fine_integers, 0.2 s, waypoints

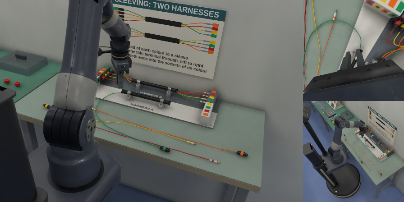R 493 115 92, 0 2 -100, 70 71 1, 18. Base. Camera -381 -430 691, 76 34 -55, 44 -89 6
49266,11490,9165,-11940,-29006,-249,1848,0,0,0

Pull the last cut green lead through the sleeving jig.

49118,11238,9419,-9879,-29817,-27,1848,-3,7,2
